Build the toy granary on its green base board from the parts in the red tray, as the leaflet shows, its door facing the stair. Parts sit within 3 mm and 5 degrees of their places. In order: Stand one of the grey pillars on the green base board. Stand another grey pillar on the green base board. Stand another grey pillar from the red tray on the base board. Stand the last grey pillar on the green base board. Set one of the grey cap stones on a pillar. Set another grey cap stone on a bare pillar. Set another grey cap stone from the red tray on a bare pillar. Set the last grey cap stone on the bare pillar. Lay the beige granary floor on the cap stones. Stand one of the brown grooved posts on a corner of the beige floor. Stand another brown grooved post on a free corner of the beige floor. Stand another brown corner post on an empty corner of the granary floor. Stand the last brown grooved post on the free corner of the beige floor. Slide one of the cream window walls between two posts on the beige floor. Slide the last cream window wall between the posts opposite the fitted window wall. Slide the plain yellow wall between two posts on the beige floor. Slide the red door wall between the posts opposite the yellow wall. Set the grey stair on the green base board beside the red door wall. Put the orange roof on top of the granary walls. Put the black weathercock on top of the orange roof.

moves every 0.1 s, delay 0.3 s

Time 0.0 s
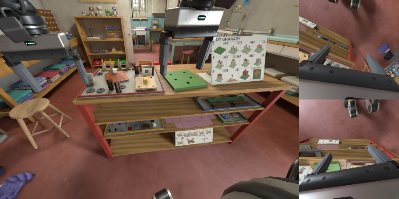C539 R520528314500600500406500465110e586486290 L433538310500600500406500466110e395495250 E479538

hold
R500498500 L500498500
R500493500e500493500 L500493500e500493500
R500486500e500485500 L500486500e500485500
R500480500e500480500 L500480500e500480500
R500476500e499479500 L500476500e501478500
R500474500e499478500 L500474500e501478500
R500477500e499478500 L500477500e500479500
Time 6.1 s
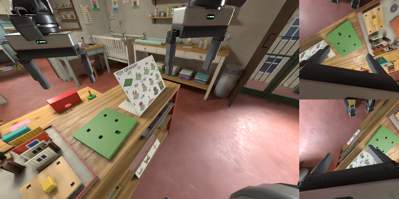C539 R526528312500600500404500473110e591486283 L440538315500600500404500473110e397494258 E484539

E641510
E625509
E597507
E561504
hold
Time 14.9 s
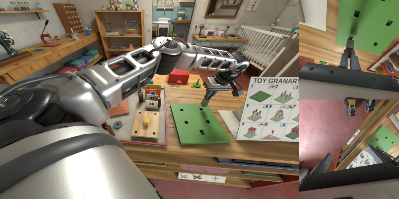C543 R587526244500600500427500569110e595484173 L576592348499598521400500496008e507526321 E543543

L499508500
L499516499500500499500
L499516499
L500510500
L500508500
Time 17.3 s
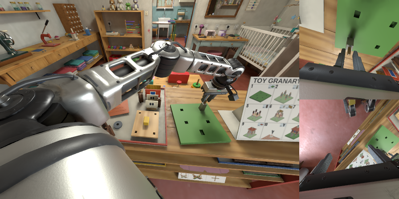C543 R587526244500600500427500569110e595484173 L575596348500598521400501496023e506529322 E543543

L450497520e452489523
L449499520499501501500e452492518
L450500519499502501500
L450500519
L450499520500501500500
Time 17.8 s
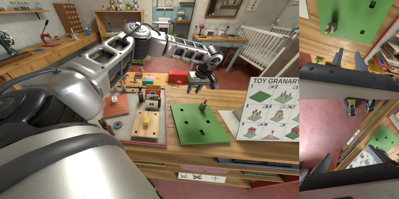C543 R587526244500600500427500569110e595484173 L556588355501598521400501499036e486520333 E543543

L449500520500501500500
L450500519500502501500
L450500519
L450500520500501500500
L449500520500501500500
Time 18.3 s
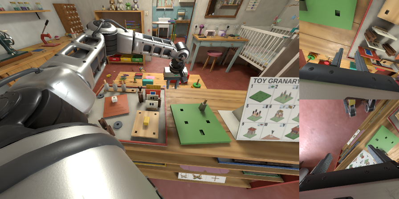C543 R587526244500600500427500569110e595484173 L526587367501598521400501502036e460518339 E543543

L450500519500502501500e462503491
L450500519
L450499520500501500500
L449500520500502500500
L450499520
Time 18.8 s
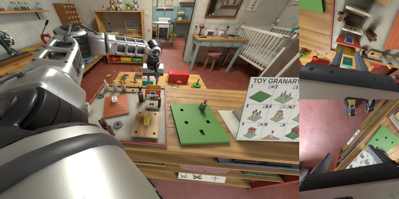C543 R587526244500600500427500569110e595485173 L499587377501598521400500505036e436521336 E543543

L450499520500501501500
L450500519500501501500
L450500519500501500500
L454501518500502500500
L460502516
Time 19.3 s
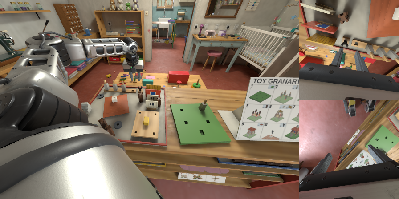C543 R587526244500600500427500569110e595485173 L472587388502598521400500508036e419526329 E543543

L470504512
L479507508
L489508504
L496508502
L500505500
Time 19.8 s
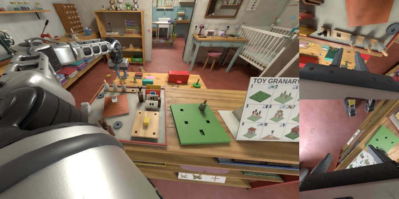C543 R587526244500600500427500569110e595485173 L451588397502598521400500510036e412529324 E543543

hold
hold
hold
L500507501500501500500
L500514501
L500519500
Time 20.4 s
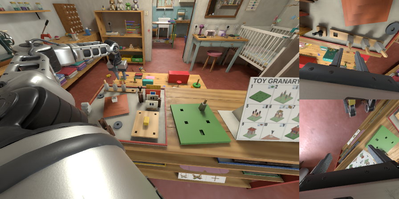C543 R587526244500600500427500569110e595484173 L449591397502598521400500510036e412529324 E543543

L500519500
L500515500
L500510500
L500505500
hold
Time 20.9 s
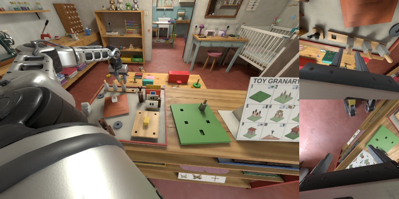C543 R587526244500600500427500569110e595484173 L449598397502598521401500511036e413530325 E543543

hold
L500500500500500500464
hold
hold
hold
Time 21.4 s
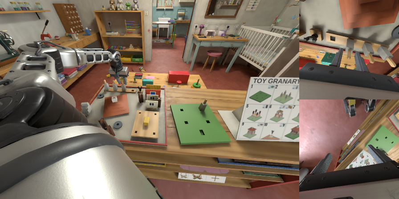C543 R587526244500600500427500569110e595484173 L449601397502598521401500511036e413530325 E543543

hold
hold
L500493500
L500485499
L503476498
L508470496500499500500
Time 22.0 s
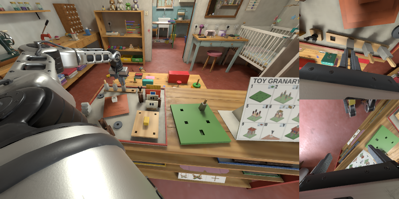C543 R587526244500600500427500569110e595484173 L449601397502598521401500511008e413530325 E543543

L519466491
L529467485500498500500
L538474481500498500500
L543482478500498500500e511490507
L545488476e515487509
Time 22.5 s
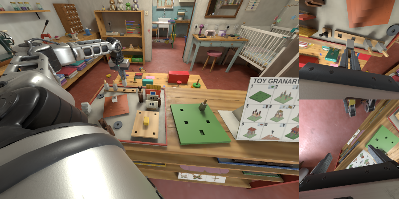C543 R587526244500600500427500569110e595484173 L453588395502598521400500510008e412529324 E543543

L546493476499498500500e516490510
L546497476e521490512
L547499475499498500500
L547500476
L547501476500499499500
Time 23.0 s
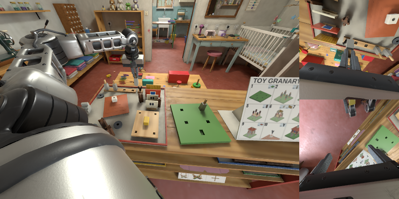C543 R587526244500600500427500569110e595484173 L478578382501598521400500505008e418524328 E543543

L547501476500498499500
L546501475
L547501476500498500500
L547501476e541489507
L546501476500498499500e543491505
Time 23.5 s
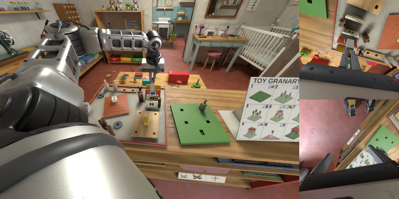C543 R587526244500600500427500569110e595484173 L503578369500598521400500502008e433519335 E543543

L546502476e543492502
L546506476500499500500e545498501
L544511477500498500500e545502499
L539517480e540505497
L531521484500499499500
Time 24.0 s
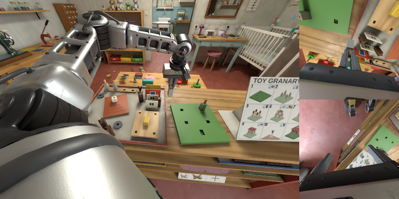C543 R587526244500600500427500569110e595484173 L529579356500598521400500499008e455514338 E543543

L519522490
L510520495500499500500
L503515498
L501509499
L500504500
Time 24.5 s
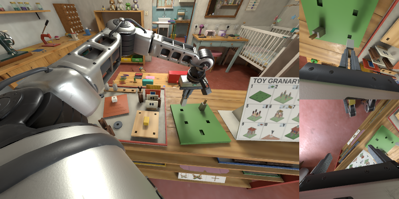C543 R587526244500600500427500569110e595484173 L545590347499598521400500497008e475518337 E543543

hold
hold
hold
L499506500
L500511499501500499500
L500512499
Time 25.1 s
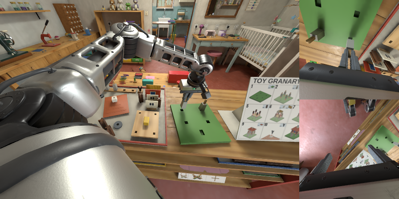C543 R587526244500600500427500569110e595484173 L546593346499598521400500496008e477520337 E543543

L500509500
L500508500
L500507500
L500507499
L500504499
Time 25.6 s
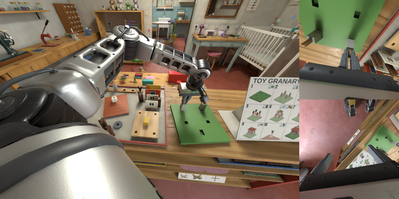C543 R587526244500600500427500569110e595484173 L545598346500598522400501496008e477522337 E543543

hold
hold
L500501499500500500515
hold
L500500500
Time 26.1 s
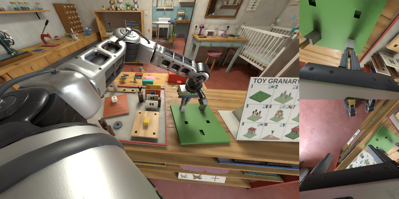C543 R587526244500600500427500569110e595484173 L545600346500597522400501496008e477523337 E543543

hold
hold
hold
L500491501
L498481501
L490475505500501500500
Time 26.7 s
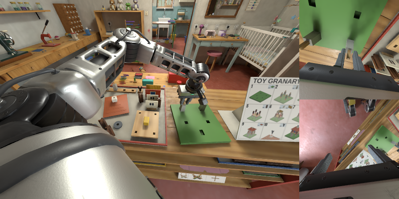C543 R587526244500600500427500569110e595484173 L545600346500597522400500496023e477523337 E543543

L478476510501501501500
L465484517502501501500
L455493521502502500513e454495504
L451498523502502500500e451496501
L452499522502502500500
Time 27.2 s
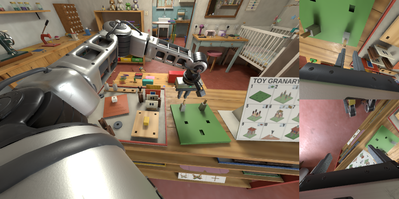C543 R587526244500600500427500569110e595484173 L539590349500597523400500497023e471519338 E543543

L452499522502501501500
L451499523502501501500
L451499523503502500500
L452499523503502500500
L452499523502501501500
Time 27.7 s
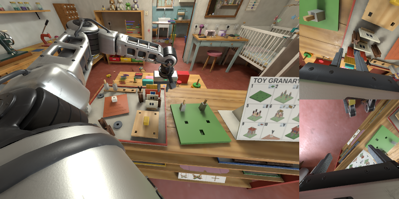C543 R587526244500600500427500569110e595484173 L513588362500596527400500500036e446518338 E543543

L452498523502501501500
L451498523503502500500
L451499522503502500500
L451499523503501500500
L452499523502501500500
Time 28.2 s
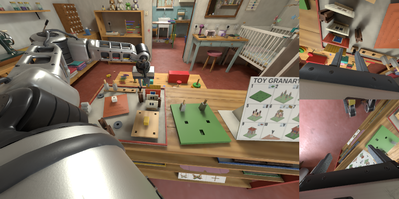C543 R587526244500600500427500569110e595484173 L489588373501595531400500503036e422524331 E543543

L452498523502502500500
L452499523503502501500
L452499523503501501500
L452499522503501500500
L455499520502502500500e491509488
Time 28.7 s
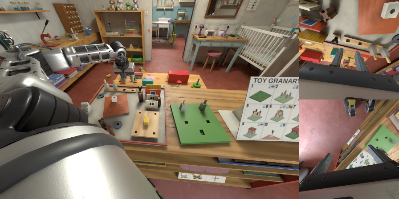C543 R587526244500600500427500569110e595484173 L460587387503593535400500507036e406531319 E543543

L461501518502502500500e494507492
L471504515e497504495
L480507510
L490508505501500501500
L497507501
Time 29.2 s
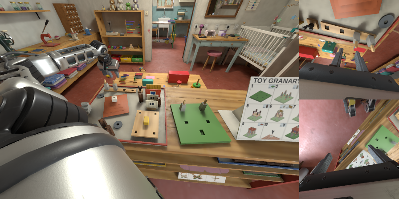C543 R587526244500600500427500569110e595485173 L437587398504592539401500510036e400536313 E543543

hold
L501501500
hold
hold
L500507500500500499500
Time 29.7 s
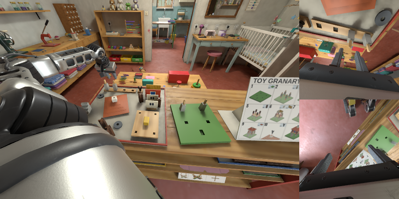C543 R587526244500600500427500569110e595484173 L433590399503592540401499510036e400536312 E543543

L500515500
L499520500
L500520500
L500516500
L500510500
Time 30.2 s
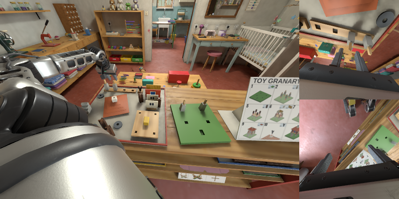C543 R587526244500600500427500569110e595484173 L433595400504592540401500510036e400536312 E543543

L500505500
hold
hold
L500499500500500500464
hold
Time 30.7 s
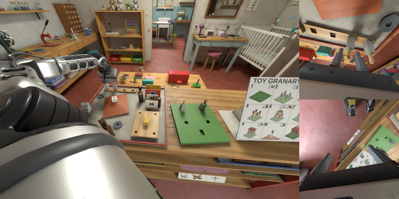C543 R587526244500600500427500569110e595484173 L433601400504592540401500510036e401535313 E543543

hold
hold
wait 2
L500493500
L500485500
L503475498
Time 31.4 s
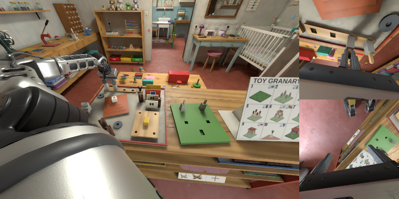C543 R587526244500600500427500569110e595484173 L433601400504592540401500510008e401535313 E543543

L508468495500499500500
L520465490
L532465484500499500500
L541471480500499500500
L546480477500499500500
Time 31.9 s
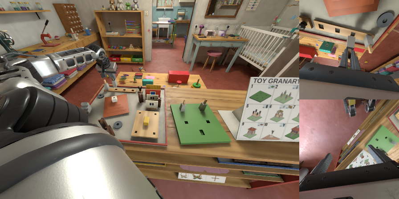C543 R587526244500600500427500569110e595484173 L435589398504591540400500509008e400536312 E543543

L548487476500499500500
L549491475500499500500
L549495475500499500500
L549497475499499499500
L550498475499499499500
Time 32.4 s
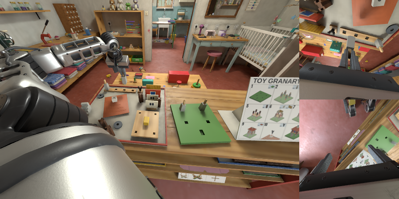C543 R587526244500600500427500569110e595484173 L459577386503591541400500507008e402533315 E543543

L550498475500498500500e528485521
L550498474e533482522
L549497475500499500500e537482521
L549499475499499499500e539484519
L550499475499499499500e543484517
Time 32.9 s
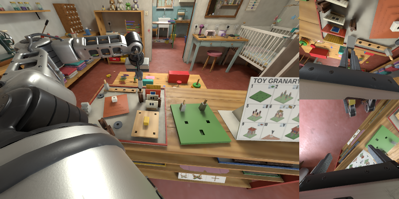C543 R587526244500600500427500569110e595484173 L486575372502591541400500505008e414527326 E543543

L550498474500499500500
L550498474500499500500
L549498475500499499500
L549498475500499499500
L549498475500499500500
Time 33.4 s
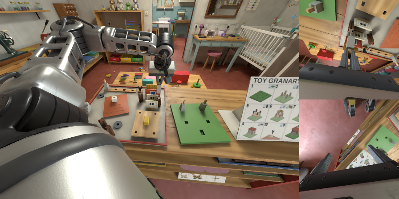C543 R587526244500600500427500569110e595484173 L512574358501591541400500503008e437517336 E543543

L550498475500499500500
L550499475500499500500e554494492
L550500475500499499500e553496488
L549503475500499499500e553500484
L549506475500499500500
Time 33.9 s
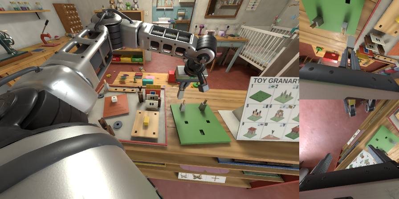C543 R587526244500600500427500569110e595484173 L539573345500591541400500500008e466513337 E543543

L548512476500499500500
L545518477
L537525481501499499500
L528530486
L516529492
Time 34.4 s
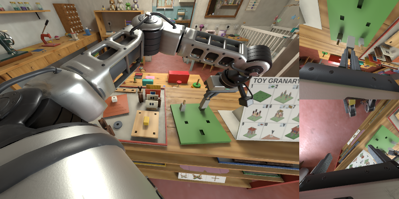C543 R587526244500600500427500569110e595484173 L566577331498591541400499497008e495514328 E543543

L507525497
L502517500
L501510500
L500504500
hold
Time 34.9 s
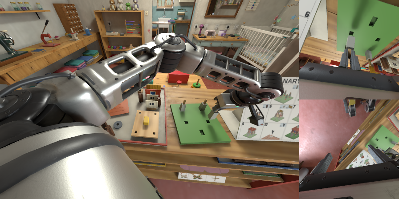C543 R587526244500600500427500569110e595484173 L576591326499591541400500497008e508524319 E543543

hold
L499506501499499500500
L500512501
L500513501
L500510500
L500508500
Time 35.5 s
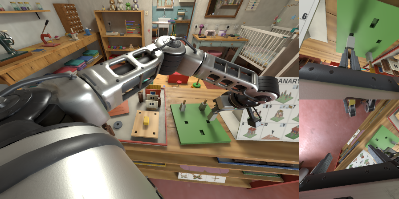C543 R587526244500600500427500569110e595484173 L576594326499591541400500496008e509526319 E543543

L500507500
L500505500
L500504500
hold
hold
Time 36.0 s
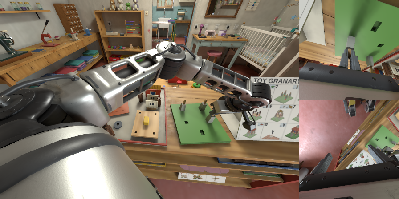C543 R587526244500600500427500569110e595484173 L576599326499591541400500496008e509529319 E543543

hold
L500501500500500500515
hold
hold
hold
hold
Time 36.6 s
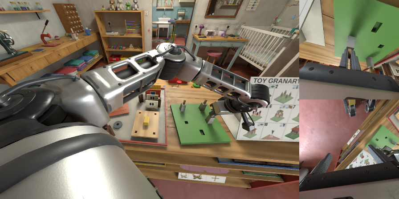C543 R587526244500600500427500569110e595484173 L576600326499591541400500496010e509529319 E543543

hold
L500490500
L498480501
L490472504499497500500
L479470509497494500500
L465479516497490500500
L453491521496488500513
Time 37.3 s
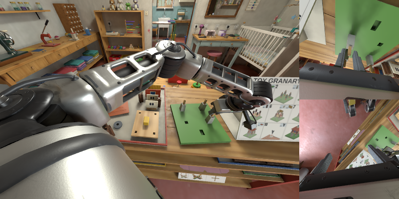C543 R587526244500600500427500569110e595484173 L576598326499591541400500496023e509527319 E543543

L448498523496487500500
L449499523496487500500
L449500522497487500500
L449501523497487499500
L449501523496487499500
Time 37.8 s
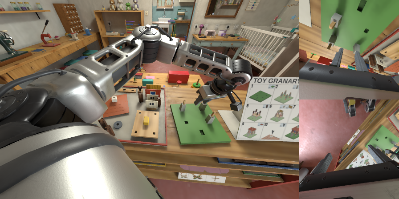C543 R587526244500600500427500569110e595484173 L556587335493594534402500478036e491521331 E543543

L449500523496487499500
L449500522497487499500e452498504
L449500522497487498500
L450500523497487498500
L450500523497488498500
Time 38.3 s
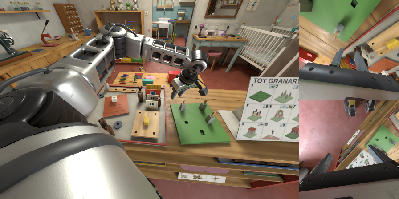C543 R587526244500600500427500569110e595484173 L529587347487596525411500455036e465521339 E543543

L450500523497488498500
L450500523497487498500
L450500523497487498500
L450500523497487498500
L450500523498487498500
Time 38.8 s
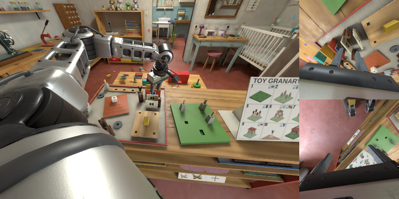C543 R587526244500600500427500569110e595484173 L501587360487598517424501435036e439523337 E543543

L450500523498487498500
L450500523498488497500
L450500523498488497500
L450500523498487497500
L451501523499487497500
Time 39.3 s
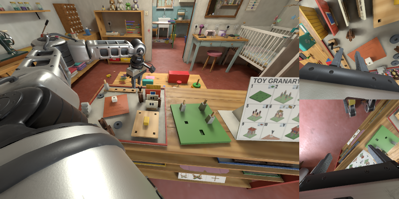C543 R587526244500600500427500569110e595484173 L477587371488599509440500420036e420527329 E543543

L451500523499487497500
L451500524499487497500
L451500524499487497500
L452500523499488497500
L455500521500489497500
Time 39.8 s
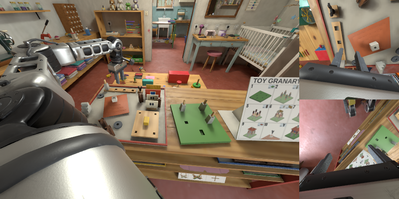C543 R587526244500600500427500569110e595484173 L447587385493600503463500407036e411530323 E543543

L460501519500490498500
Re500500499 L469505515500492499500e514496510
L480508511500494499500
L490507506
L496508502
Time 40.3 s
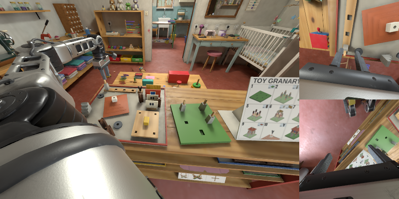C543 R587526244500600500427500569110e595484173 L422588397499600500484500401036e414530325 E543543

hold
hold
hold
L501507500501499500500
L501515500501498500500
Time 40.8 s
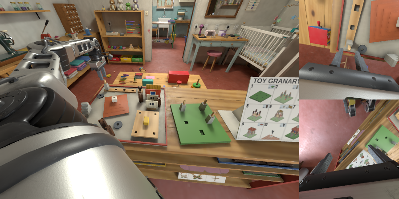C543 R587526244500600500427500569110e595484173 L416591400500600499489499401036e417529328 E543543

L500520499
L500520500
L500516500
L500510500
L500504500
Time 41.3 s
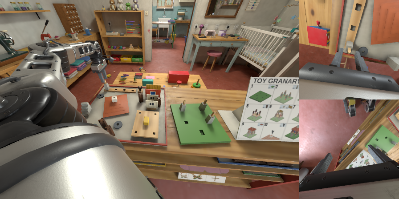C543 R587526244500600500427500569110e595484173 L417597400500600500491500400036e417531328 E543543

hold
hold
L500500500500500500464
hold
hold
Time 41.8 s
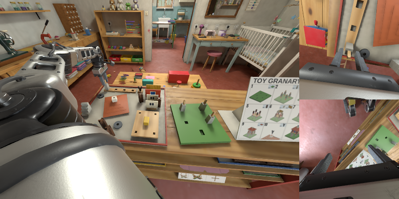C543 R587526244500600500427500569110e595484173 L417602400500600500491500400036e418532329 E543543

hold
hold
hold
L501493500
L501485500
L503475498
